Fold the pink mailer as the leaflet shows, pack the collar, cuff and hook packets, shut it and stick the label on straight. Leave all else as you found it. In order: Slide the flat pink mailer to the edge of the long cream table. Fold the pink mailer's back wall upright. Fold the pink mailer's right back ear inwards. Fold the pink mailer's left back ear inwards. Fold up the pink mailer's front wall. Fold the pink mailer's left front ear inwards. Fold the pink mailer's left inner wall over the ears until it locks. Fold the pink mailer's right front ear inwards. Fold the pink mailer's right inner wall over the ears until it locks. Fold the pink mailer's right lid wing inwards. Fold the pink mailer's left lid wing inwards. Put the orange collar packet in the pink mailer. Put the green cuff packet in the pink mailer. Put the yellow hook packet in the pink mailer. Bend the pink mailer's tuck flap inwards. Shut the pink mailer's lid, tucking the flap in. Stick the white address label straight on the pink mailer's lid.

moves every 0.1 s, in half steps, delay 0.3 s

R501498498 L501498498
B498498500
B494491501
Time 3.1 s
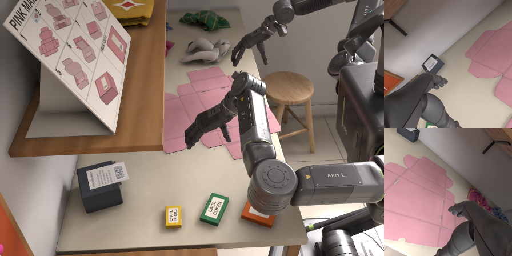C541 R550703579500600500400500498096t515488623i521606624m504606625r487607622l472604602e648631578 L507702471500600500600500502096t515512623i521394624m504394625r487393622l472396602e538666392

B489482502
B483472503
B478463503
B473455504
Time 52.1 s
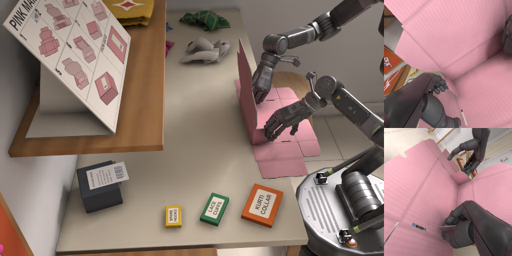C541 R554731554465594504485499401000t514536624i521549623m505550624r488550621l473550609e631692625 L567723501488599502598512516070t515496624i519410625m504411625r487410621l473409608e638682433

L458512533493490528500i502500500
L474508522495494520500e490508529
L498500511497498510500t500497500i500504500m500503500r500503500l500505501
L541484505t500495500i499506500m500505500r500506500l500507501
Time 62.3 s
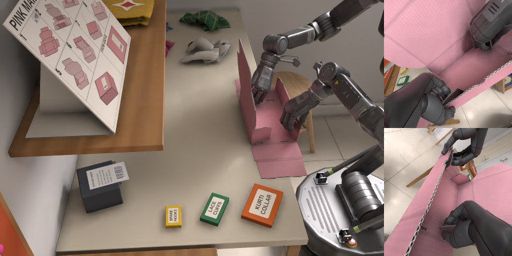C541 R554731554465593504485498401000t514536624i521549623m505550624r488550622l473550609e631692625 L581722510505600500600495507015t513471624i521442625m504439624r487442621l472440609e624670435

Lt502492498m500502499r500502500l500502500
Lt502492498i500503499r500502500l500502500
Lt502492498m500502500
hold
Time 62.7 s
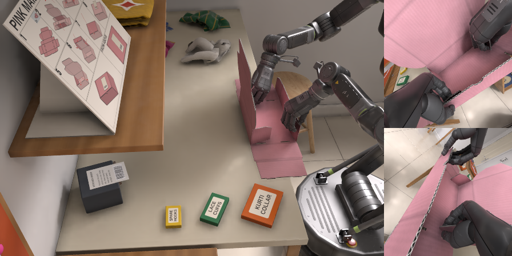C541 R554731554465593504485498401000t514537624i521549623m505550624r488550622l473550609e631692625 L581722510505600500600495507009t514468623i521446624m504442624r487445621l472444609e624670435

Li500503499r500501500
L495498501t503492498i500504499m500501500r500501500l501501500
Lt502493499r500501500l500501500
L494494499t501497500i500501500
L494492499t500501500i500499500m500499500r500499500l500499500
L493476496499498506500i500498499m500498500r500498500l500498500
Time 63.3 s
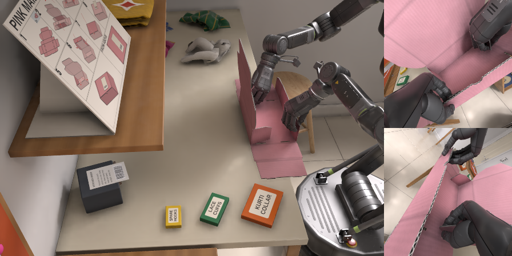C541 R554731554465593504485498401000t514536624i521549623m505550624r488550622l473550609e631692625 L581722510505600500600495507007t514467623i521446624m504444624r487448622l472446609e624670435

L496458495499496513500t500501499i500498500m500497500r500497500l500497500e495486493
L506450482498494524500t500500499i500497500m500497500r500496500l500496500
L516456465495492532500t500502499i500495500m500494500r500494500l500494500
L529478447494490538500t501509500i500485501m500487501r500486500l500489500
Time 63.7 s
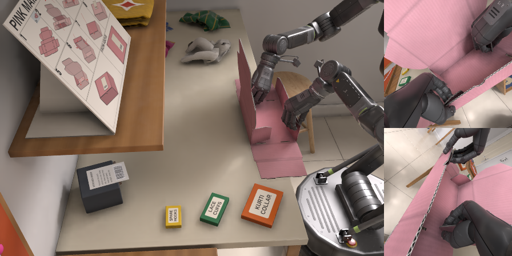C541 R554731554465594504485498401000t514537624i521549623m505550624r488550622l473550609e631692625 L580719510502600500600498507012t514471624i521444624m504443624r487447621l472445609e623670434

L539500437493490540500t501515501i500481501m500482501r500482500l500483501
L542514432494492538500t501518501i500479501m500481501r500479500l500477500e568508452
L543516430494492538500t500519501i500479500m500481501r500478500l500479500e569504453
L539524437494492538500t500519500i500481500m500481500r500482501l500482498e566506462
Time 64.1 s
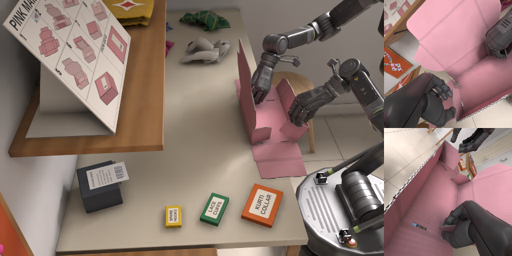C541 R554731554465594504485498401000t514537624i521549623m505550624r488550622l473550609e631692625 L584712502479598497597521513027t514476624i521434625m504434625r487437621l472436610e627668429

L537534445493492540500t500518500i500483500m500481500r500483500l501486496e561514475
L530550457493494540500t501516498i500487499m500482499r500480500l501486494
L525566468491496539500i500491499r500485499
L521582480490496541500i500494499m500493500l500492496
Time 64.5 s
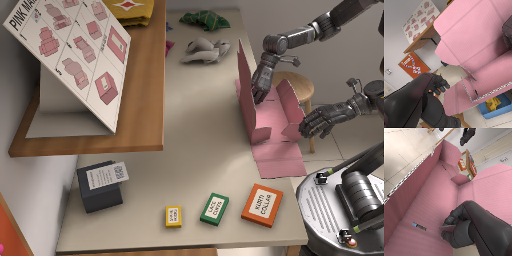C541 R554731554465593504485498401000t514537624i521549623m505550624r488550622l473550609e631692625 L592715488454588491587547517075t514499625i521408626m504409626r487411622l472410609e641670420

L519588488490496541500i500495499r500497499l499496498e519560543
L515592490491496539500r500499500e526566550
L512590488490498536500e540568554
L504588486494498526500e546560548
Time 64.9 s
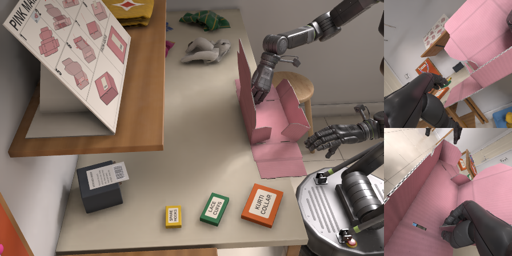C541 R554731554465593504485498401000t514536624i521549623m505550624r488550622l473550609e631692625 L596728482432572484570570516096t515512623i521396625m504394625r487394622l472397603e650677421

L494582483496500514500e529544542
L471562483
L450536487497498501500
L446504489498498499500
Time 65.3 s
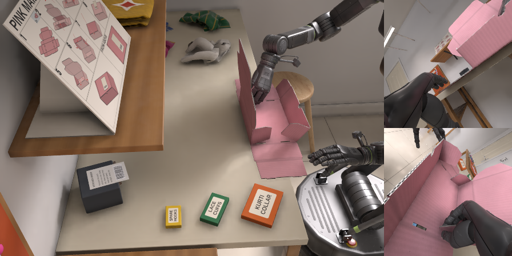C541 R554731554465593504485498401000t514537624i521549623m505550624r488550622l473550609e631692625 L598745479418554480552584513096t515512623i521394624m504393625r487393622l472396602e657690431

L458476492
L475450492504502498500
L484434500508502498500
L489430507512504495500
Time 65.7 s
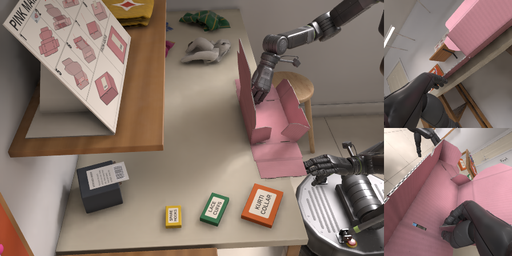C541 R554731554465594504485498401000t514537624i521549623m505550624r488550622l473550609e631692625 L591751477417553479551585512096t515512623i521394624m504394626r487393622l472396602e656693436

L489428515515506495500m500498499e493462461
L491438520520512493500e491462464
L489448526526518492500
L490460529528522491500
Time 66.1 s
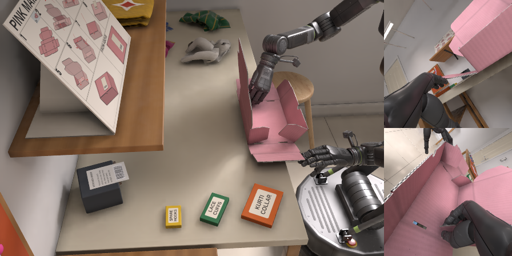C541 R554731554465593504485498401000t514537624i521550623m505550624r488550621l473550609e631692625 L588738477418555484553583516096t515512623i521396625m504394626r487393622l472396602e655687429

L491462532530524492500i500497499
L490466536532518493500
L490468541534510494500i501497499
L487472546534500497500
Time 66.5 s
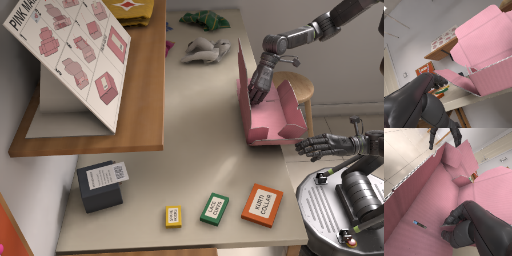C541 R554731554465593504485498401000t514537624i521550623m505550624r488550621l473550609e631692625 L587729483421561504560576524096t515512623i521396625m504393625r487393622l472396602e654679422

L485476549534494497500e483522525
L478478545526492495500
L467476536514496492500
L454474527502500489500
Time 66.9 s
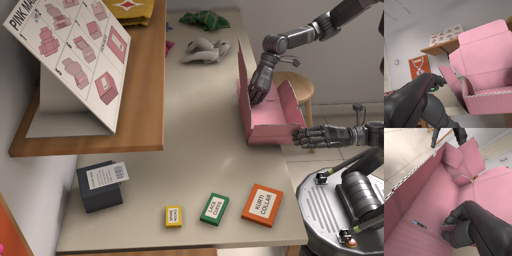C541 R554731554465593504485498401000t514537624i521550623m505550624r488550621l473550609e631692625 L585722491423560523563568538096t515512623i521393624m504393625r487393622l472396602e653677420

L449474519494504487500i501500500
L455472518485506489500i501501500
L465472517481510496500
L479478513487508499500i501501500
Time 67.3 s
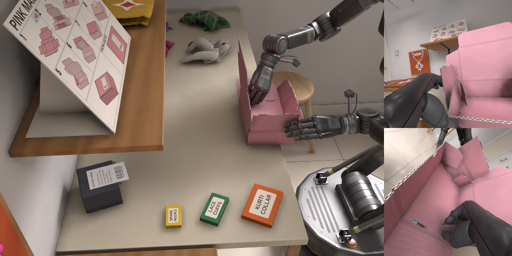C541 R554731554465593504485498401000t514537624i521550623m505550624r488550621l473550609e631692625 L579718498426562526566560545096t515512623i521393624m504393625r487393622l472396602e649680424

L490490506493504500500t502496501
Lt502495502e492496502
Li501502501
Lt502494502i501504501
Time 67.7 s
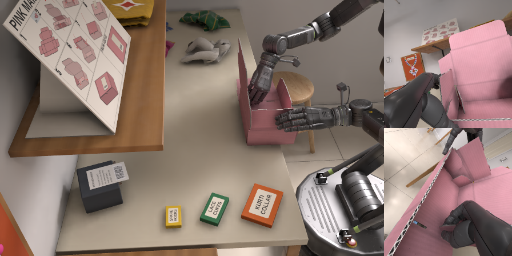C541 R554731554465593504485498401000t514537624i521550623m505550624r488550621l473550609e631692625 L574713500429567524570562535096t514516622i521394624m504393625r487393622l472396602e644677424

Li501505501
Lt503494502i501505501
Lt502494502i500508503
Lt502494502i500509503
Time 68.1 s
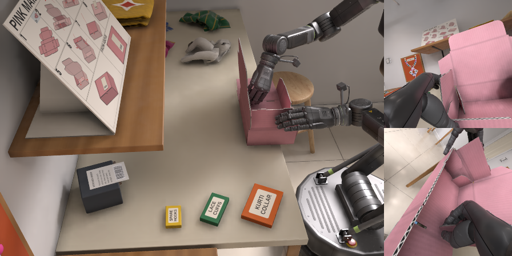C541 R554731554465593504485498401000t514537624i521550623m505550624r488550621l473550609e631692625 L574713500429567523570562535096t514514622i521396624m504393625r487393622l472396602e643677424

hold
Li500505501
hold
Li500502500
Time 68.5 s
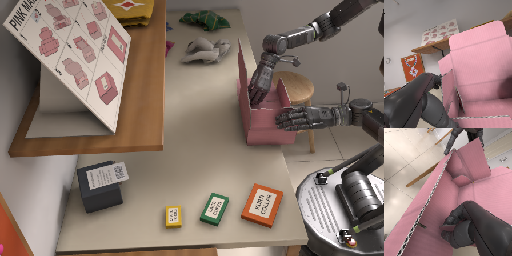C541 R554731554465593504485498401000t514537624i521550623m505550624r488550621l473550609e631692625 L574713500429566523570562535096t515513623i521401626m504393625r487393622l472396602e643677424

hold
Lt502494501i501501500
Li501502501
Li501503501
Li501503501
Lt501497500i501502500
hold
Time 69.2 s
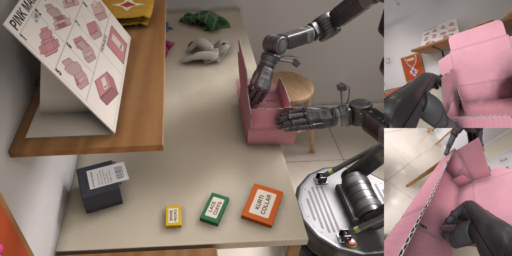C541 R554731554465593504485498401000t514537624i521550623m505550624r488550621l473550609e631692625 L574713500429567523570562535096t516511623i521401626m504393625r487393622l472396602e643677424

Li501501500
Li500502501
Li500503501
Lt500498500i500502500
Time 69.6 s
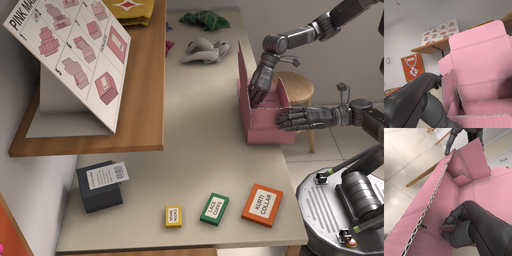C541 R554731554465593504485498401000t514537624i521550623m505550624r488550621l473550609e631692625 L574713500429567523570562535096t516510623i521402626m504393625r487393622l472396602e643677424

L495500501
L493500505495502497500i501501500
L490498506490504494500i501503501
L483494509481508489500i501504502
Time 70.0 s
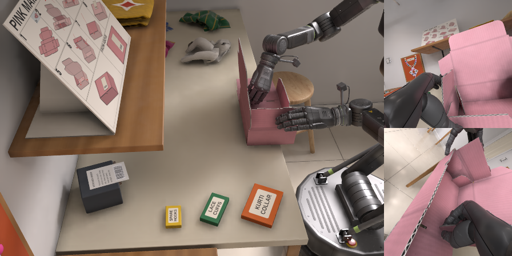C541 R554731554465593504485498401000t514537624i521550623m505550624r488550621l473550609e631692625 L574713500429567523570562535096t516510622i520402626m504393625r487393622l472396602e643677424

L477492512472512484500t499498501
L474492517466516483500i501501500
L476494518466516483500i502499499
L478496517467516481500i502496499e459470506
